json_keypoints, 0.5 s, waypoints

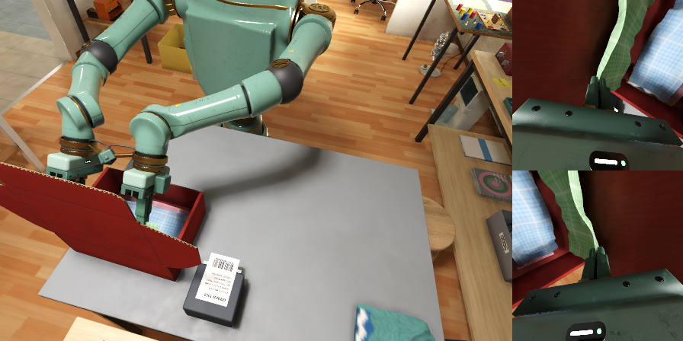R 738 -117 213, 64 7 -76, 76 10 64, 2. L 718 46 216, 64 7 -76, -76 -9 -64, 2. Base. Camera 917 349 784, -60 -17 -79, -35 94 6
{"right": {"points": [661.4, -125.9, 304.4, 729.8, -118.2, 205.5, 746.5, -116.1, 219.7]}, "left": {"points": [640.7, 37.5, 307.6, 709.2, 45.1, 208.8, 725.9, 47.0, 222.9]}, "base": [0.0, 0.0, 0.000]}

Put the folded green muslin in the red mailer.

{"right": {"points": [663.1, -125.0, 281.4, 732.4, -117.3, 183.2, 747.6, -115.3, 196.1]}, "left": {"points": [643.3, 38.3, 283.9, 712.6, 46.0, 185.8, 727.8, 47.7, 198.7]}, "base": [0.0, -0.2, 0.000]}
